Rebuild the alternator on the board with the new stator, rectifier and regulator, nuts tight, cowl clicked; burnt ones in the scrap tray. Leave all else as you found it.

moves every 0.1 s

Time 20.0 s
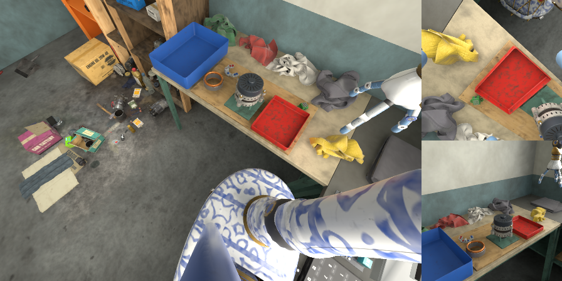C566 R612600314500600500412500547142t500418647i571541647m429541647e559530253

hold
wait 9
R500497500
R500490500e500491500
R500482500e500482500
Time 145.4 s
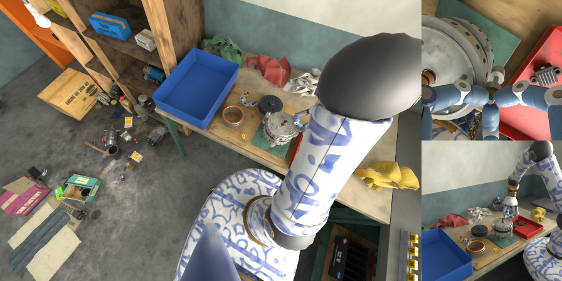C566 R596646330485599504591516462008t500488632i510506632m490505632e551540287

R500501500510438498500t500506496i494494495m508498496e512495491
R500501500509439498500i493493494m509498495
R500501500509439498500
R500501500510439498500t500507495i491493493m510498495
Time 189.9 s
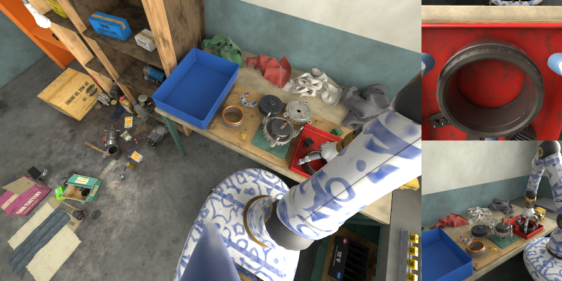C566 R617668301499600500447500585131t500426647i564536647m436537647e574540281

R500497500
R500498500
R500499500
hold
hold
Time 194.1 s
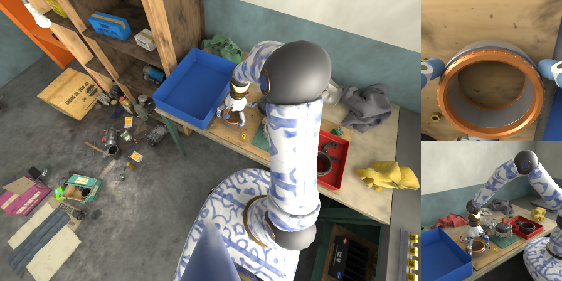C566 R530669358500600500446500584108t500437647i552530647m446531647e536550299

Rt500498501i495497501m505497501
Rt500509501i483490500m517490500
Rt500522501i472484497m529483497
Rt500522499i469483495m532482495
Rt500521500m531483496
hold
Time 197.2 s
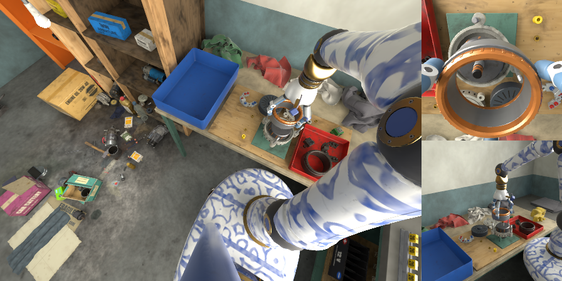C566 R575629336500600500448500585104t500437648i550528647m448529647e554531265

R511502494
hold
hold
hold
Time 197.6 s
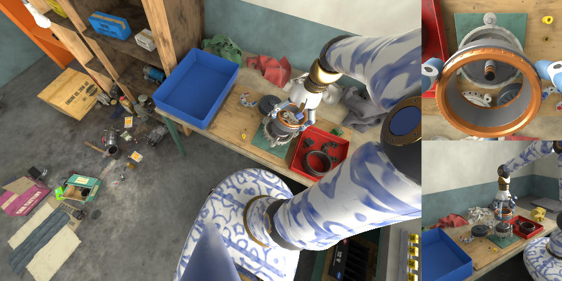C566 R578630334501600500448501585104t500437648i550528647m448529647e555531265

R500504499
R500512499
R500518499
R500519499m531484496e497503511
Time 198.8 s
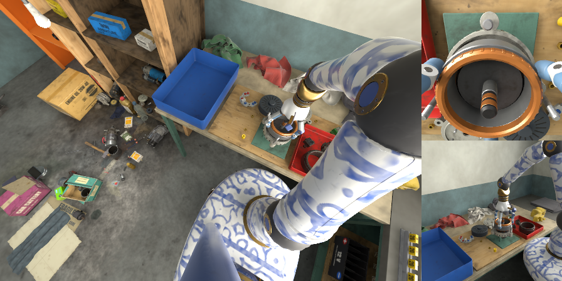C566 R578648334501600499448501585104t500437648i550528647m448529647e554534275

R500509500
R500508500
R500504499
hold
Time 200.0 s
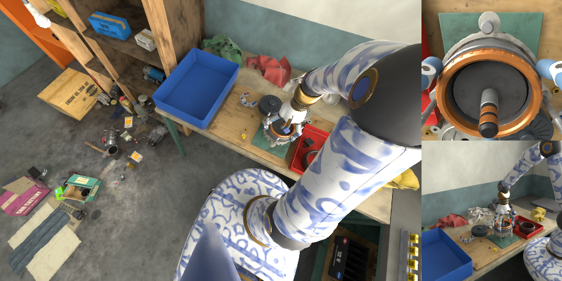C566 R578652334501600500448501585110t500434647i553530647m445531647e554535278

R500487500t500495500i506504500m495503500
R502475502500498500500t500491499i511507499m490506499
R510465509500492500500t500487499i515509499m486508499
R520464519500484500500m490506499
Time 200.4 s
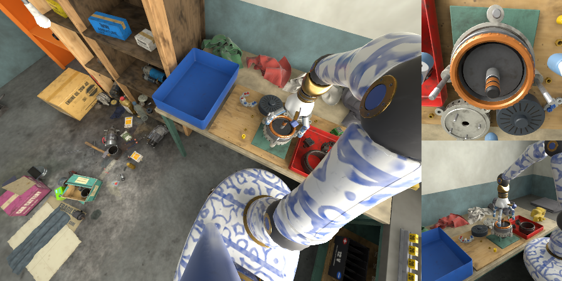C566 R580640337501600500441500581138t500422647i566538647m433538647e555534274

R533477530500476500500
R542493538500470500500
R546507542500467501500
R546514541500467500500
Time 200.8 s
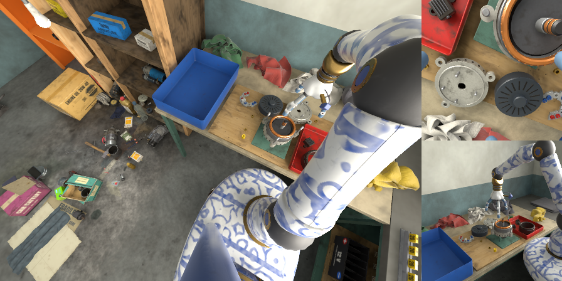C566 R597638352500600499413500548142t500420646i569540646m431540646e561540285

R543523538501467500500e527532542
R538530535501468500500
R529537527501471500500
R520539518501477500500
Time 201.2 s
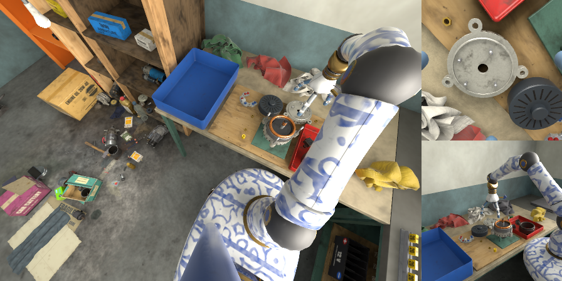C566 R611651365499600499400499507142t500420646i569540646m431540646e573554301

R511535509501485499500
R505529504501493499500
R501517501
R500506500501499500500
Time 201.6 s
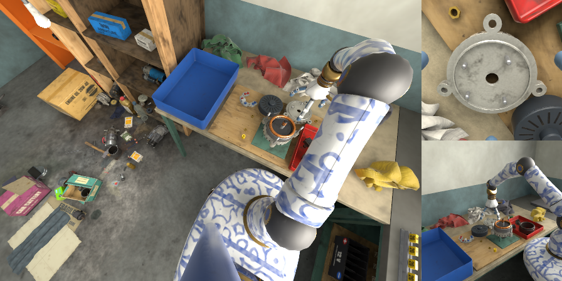C566 R614661367500600499400500497142t500420646i569540646m431540646e577560306

hold
hold
R499512501500502500500
R499524501
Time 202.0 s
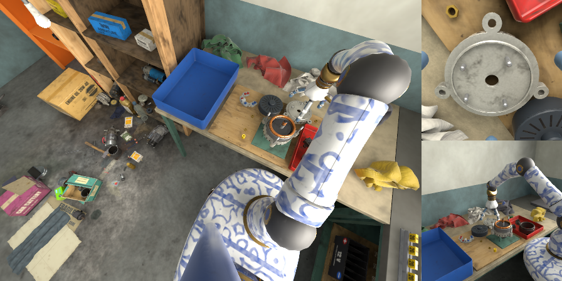C566 R614664368500600500400500498142t500420646i569540646m431540646e577561306

R499528501
R499524499501501500500t500504500i497498500m504499500
R500515499t500509500i492496500m508496500
R500507500t500512500i490494500m511494500
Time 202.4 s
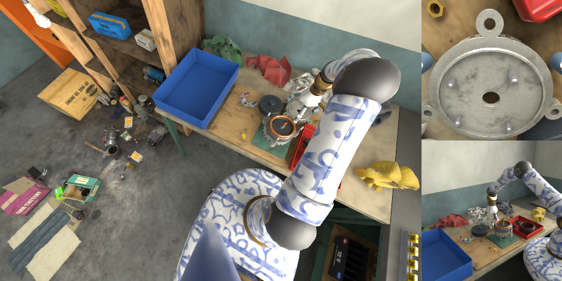C566 R613673367500600500400500499130t500427647i563537647m437537647e579565309

R500501500500500500500t500510500i490494500m510494500
Rt500507500i496498500m505497500
Rt500498501i495497501m506497501
Rt500508503i483490502m518489502
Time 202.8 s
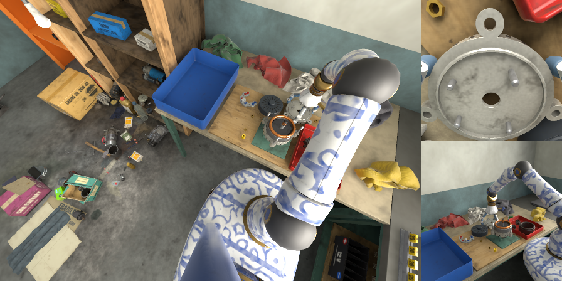C566 R613673367500600500400500499122t500429647i559534647m441534646e579565309

Rt500519503i471483500m530482500
Rt500523502i469482499m533481499
hold
R501499500
R501495500
R500490500
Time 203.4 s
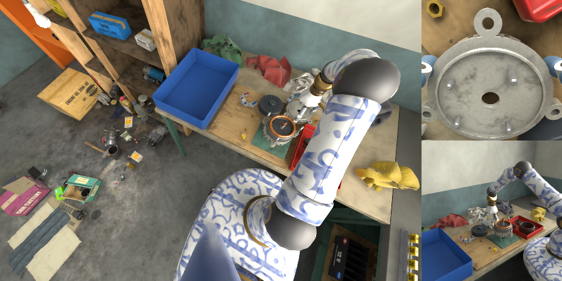C566 R613673367500600500400500499119t500431648i558532647m442534647e579565309

R500485500
R500483500
R500487500i469484499m531480499
hold
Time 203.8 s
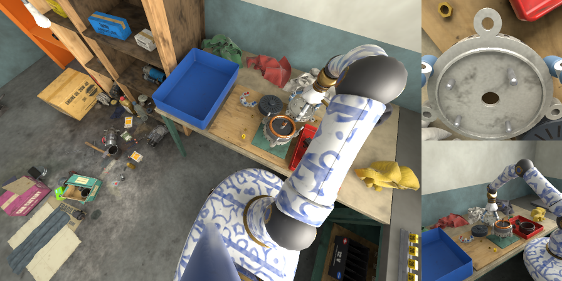C566 R613667367500600501400500499119t500431648i558532647m442534647e578562307

hold
hold
R500484500500502500500
R500469500500505500500e491488494
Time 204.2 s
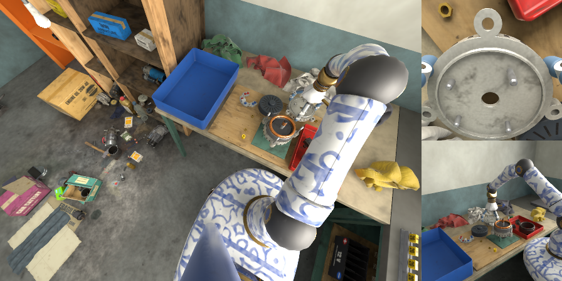C566 R613665367500600500400500500119t500431648i557532647m442533647e578561306

R499457498500512500500m531479499
R496453497500518500500
R492451493500522500500
R486453487500524500500
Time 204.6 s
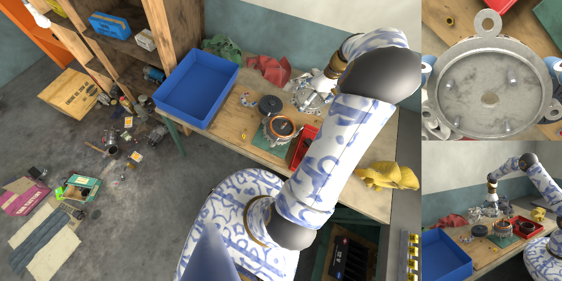C566 R612646366500600501403500523119t500431648i557532647m441533647e572553301

R478461479499524500500
R472470473499524500500
R467480469499524500500
R465488467499524500500
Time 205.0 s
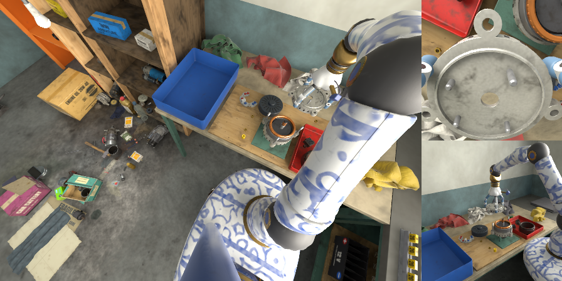C566 R601634356500600501417500556119t500431648i557532647m441533647e563542289

R463494466499524501500
R463497465499523501500
R465499467500520500500
R469500471499517500500
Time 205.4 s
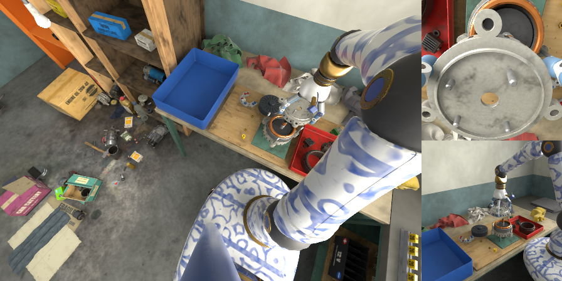C566 R586632341500600501440499580119t500431648i557532647m441533647e556534274

R475503477499511500500
R482506484499505501500
R491504491
hold
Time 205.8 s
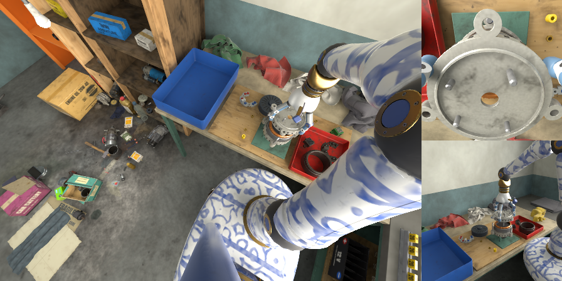C566 R578634334500600500449500586119t500431648i557532647m441533647e554532267

hold
hold
R499501499t499521502i471483499m532479499
R499504499500499500500
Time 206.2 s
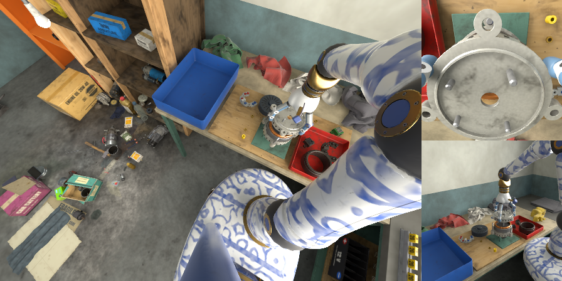C566 R578635334500600500449500586119t500431648i557532647m441533647e554532267

R499507500
R500509500
R500511500
R500512499
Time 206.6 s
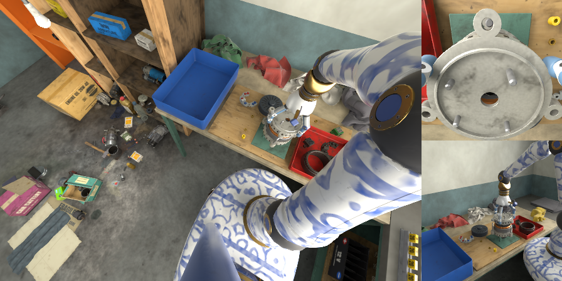C566 R578639334500600500448500585119t500430648i557532647m441533647e554533270

R500512500
R500511500
R500511500
R500511499
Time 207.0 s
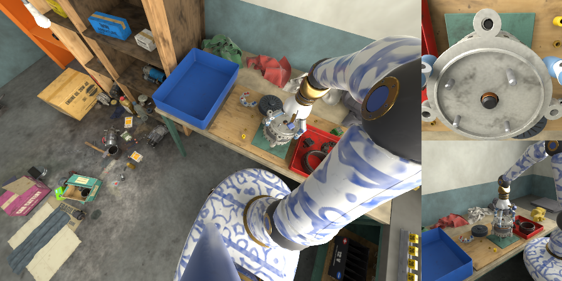C566 R578645334500600500448500585119t500430648i557532647m441533647e554534273

R500511499
R500510499
R500506500
hold
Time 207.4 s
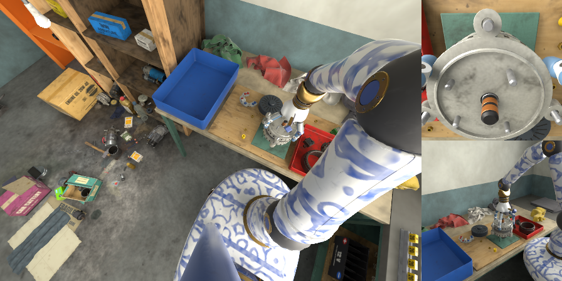C566 R578649334500600500448500585119t500430648i557532647m441533647e555534276

R500501500500500500500
hold
R500502500t499516502i478487501m524483501
R500501500t500505501i493496501m508494501
R500500500t500499500i501500500m499500500
Rt500499500i501501500m499501500
Rt500499500i501501500m499501500
Rt500498500i501501500m499501500
R500499500t500495500i505503500m495503500
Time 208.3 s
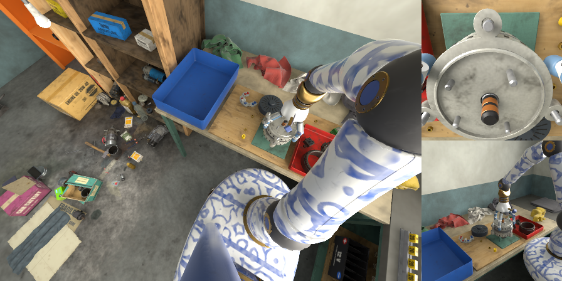C566 R578649334500600500448500586125t500427647i559534647m439534646e555535275

R500496500t500492499i509506500m492505500
R500492500t500495499m494505500
R500488500
R500486500i501501500
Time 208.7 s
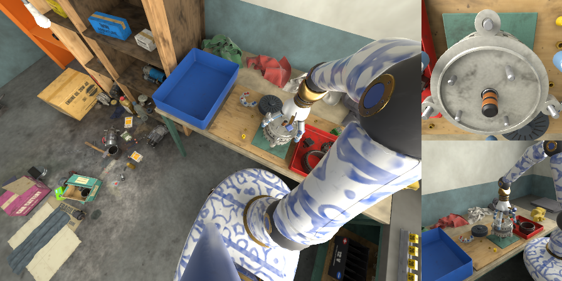C566 R578646334500600500448499586142t500420646i568539647m431540646e555534274

R500484500
R500482499
R499479500
R499478501t500504500i498499499m503498500
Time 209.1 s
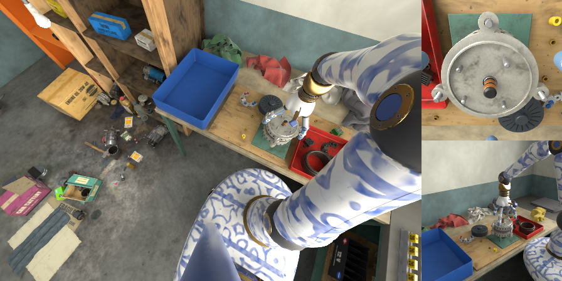C566 R578638334500600501448499586142t500420646i569540647m431540646e554532269

R497476501t500510500i494496499m508495500
R494475502t500512500i490494500m511494500
R490475503t500510500i490494500m510494500
R486478504t500506500i489494500m510494500
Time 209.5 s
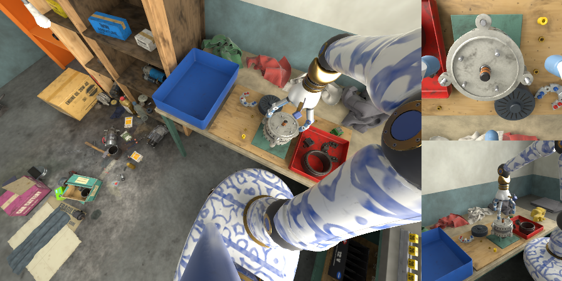C566 R575628335500600501448499586119t500433647i559534647m442533647e554531264

R483482505500499500500t500505500i490494500m511494500
R480485506500497500500t500505500i490494500m511494500
R476490507500495500500t500506500i490494500m511494500
R475495508500495500500t500507500i490494500m511494500
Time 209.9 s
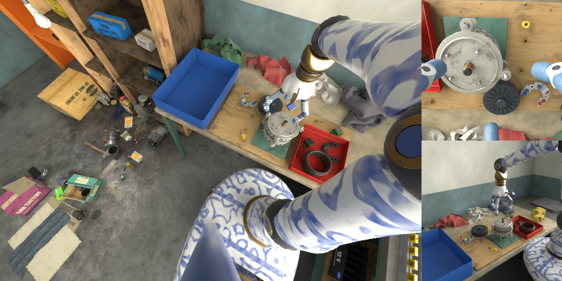C566 R567621337500600501445499583095t500440647i546527647m455526647e553531262

R474500508499495500500t500508500i490494497m510494495
R475503508500494500500t500509500i490494493m510494491
R476506507500494501500t500509500i490494489m511494487
R477510506500494501500t500509499i489494489m510494491
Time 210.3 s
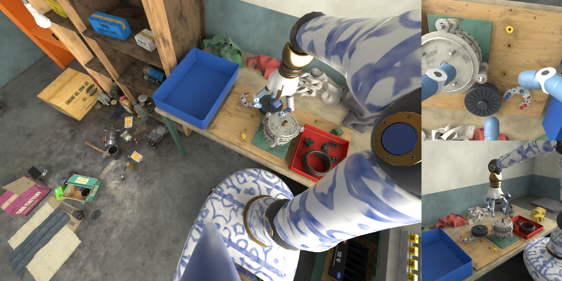C566 R556622340500600500438500579066t500451647i533519640m469518638e551531264

R479515506500495500500t500511494i490494493m510494495
R482519505500496500500t500512490i490495497m509495499
R487522504500497500500t500512488i491495499m510494499e492504512
R490524503t500511492i495497500m505497500e492504512
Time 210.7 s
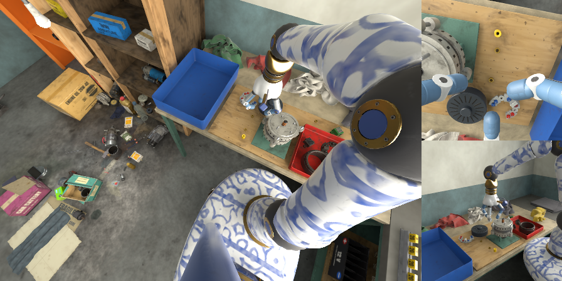C566 R548630342500600500433501575038t500466637i521512633m481511633e548532269

R492525502t500508496i495497500m504498500e494504512
R495526502t500506499m502499500e496505513
R497527501t500505500e496505513
R499527500t500505500
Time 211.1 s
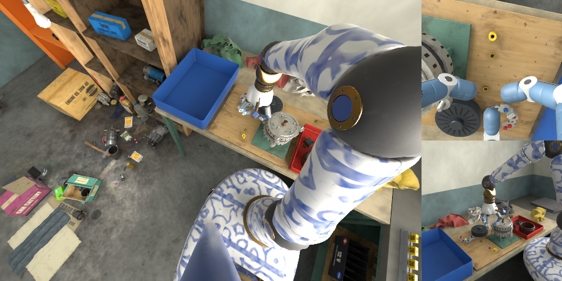C566 R546641343500600500433501574025t500475633i516509633m484509633e546535275

R500526500t500507500
R500526500t500504498i495497497m505497497
R500525500t500502500i499500500m500500499
R500525499t500501500i501500500m499501500
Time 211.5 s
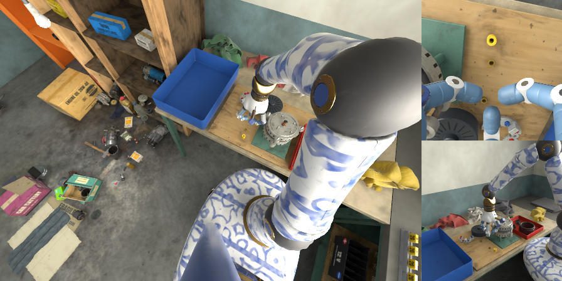C566 R546653343500600500433501574017t500481632i514508632m487508631e545537281

R500524499i502501501
R500522500t500501500
R500520500
R500519500
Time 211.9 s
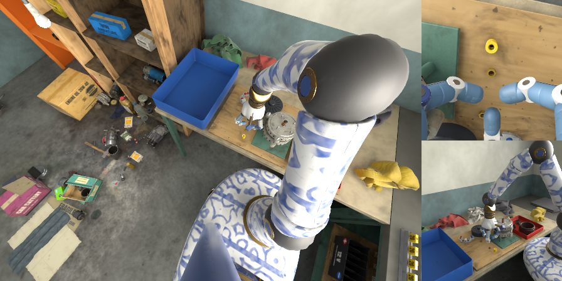C566 R545662343500600500433500574020t500482632i515509632m485509632e544541287

R500517500
R500515500
R500513500
R500512500
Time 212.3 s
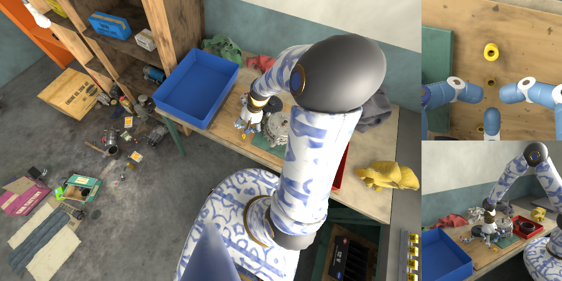C566 R545669343500600500433500574020t500482632i515509632m485509632e544543292

R501510500
R501508499
R500504500
hold
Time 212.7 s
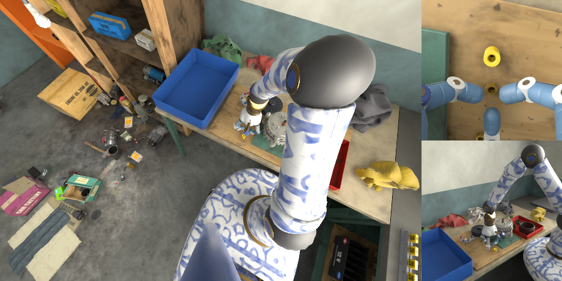C566 R546673343500600500433500574020t500482632i515509632m485509632e543545294

R500500500
hold
R500501499
R500508499500502501500
R501514499500505501500t500503500i498499500m502499500
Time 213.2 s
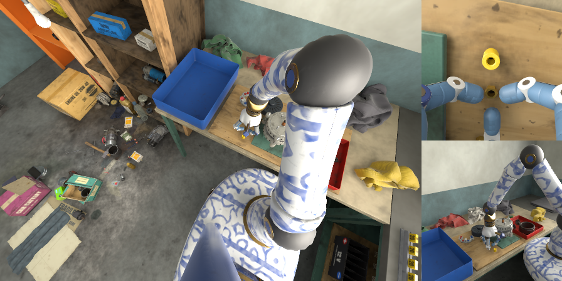C566 R546675343500600500435500576020t500482632i515509632m485509632e544546295

R501512500t500505500i496498500m504498500
R500506500t500505500m504497500
Rt500504500i496498500m504497500
R500500500t500504500i496498500m504497500
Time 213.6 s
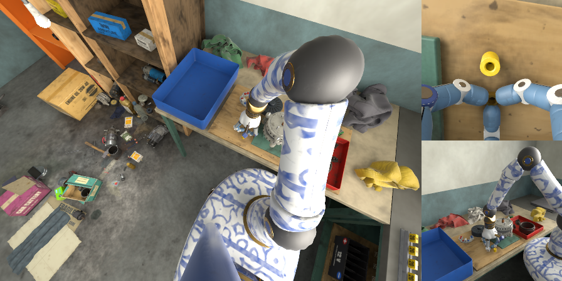C566 R546677343500600500436500577009t500488633i511506633m489506633e544547298

Rt500499500i496497500m500500501
Rt500501499i498499498m502499498
Rt500503497i496498496m504497496
R500499500
R500493500i497498498m504498498
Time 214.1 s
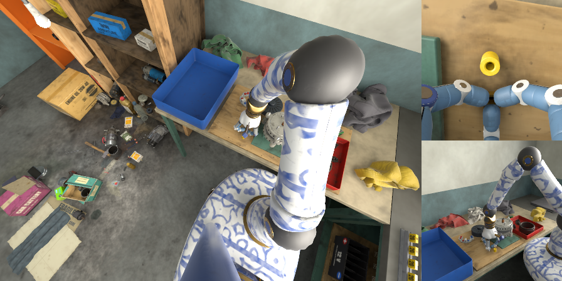C566 R546677343500600500436500577008t500488632i510506632m489506632e544547297

R500487500
R500489499t500503498i496497497m505497497
Rt500504498i495497496m506497496
hold
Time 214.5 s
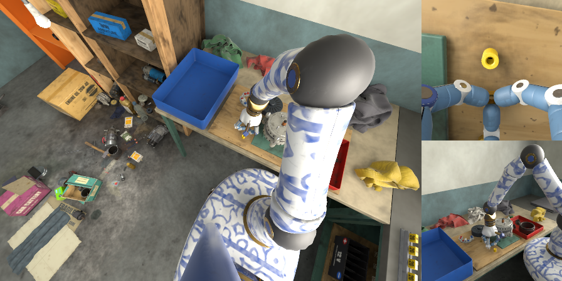C566 R546673343499600500436500577008t500488632i510506632m490506632e544545295

Rm506496496
R500497500
R500485500e497493490
R501470500
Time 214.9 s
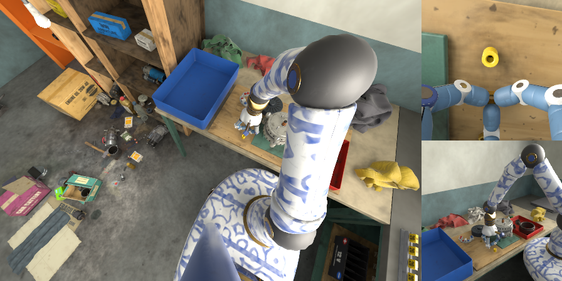C566 R546671343499600500436500577007t500488632i510506632m490506632e543544293

R501455500500499500500
R504446499500495500500
R511445497500482500500
R521449495500468500500
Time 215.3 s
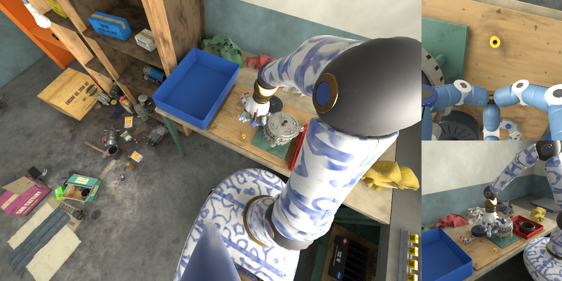C566 R548650342499600501428499569007t500488632i510506632m490506632e547536279

R533460492500460500500
R542472489499457500500
R547484487499455499500
R550492486500455499500
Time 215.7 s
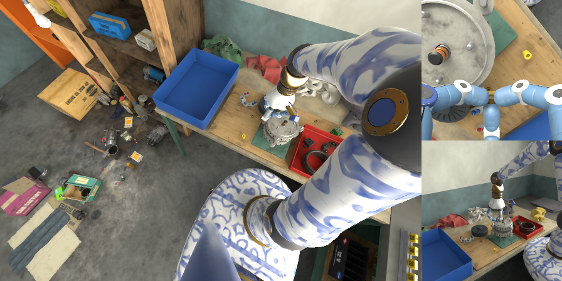C566 R564638338499600500401499515007t500488632i510506632m490506632e553532269

R551496486500456500500
R550498486500458500500
R546500488500462499500
R541502489500468499500
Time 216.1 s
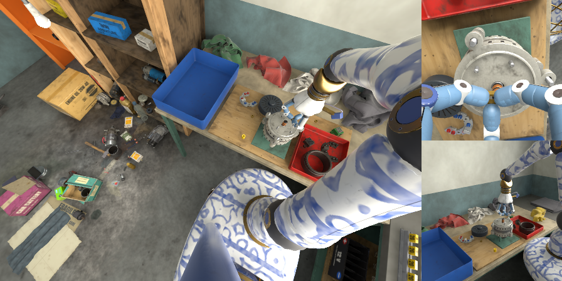C566 R585637332499600500410499456007t500488632i510506632m490506632e559532268

R533505491500479499500
R524507493500489499500
R513505496
hold
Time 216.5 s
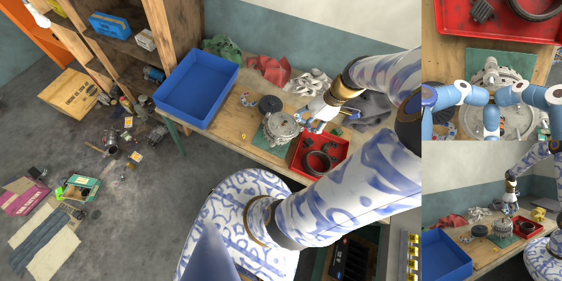C566 R596639330500600500421500439007t500488632i510506632m490506632e562533270

hold
hold
R500505500
R500510500500499500500e498502507
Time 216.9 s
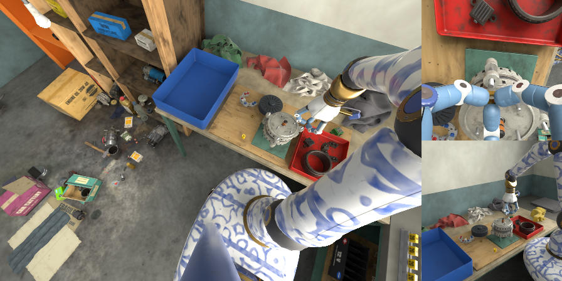C566 R596640330500600500421500439007t500488632i510506632m490506632e562533270

R500512500
R499510501
R500508500
R500506500
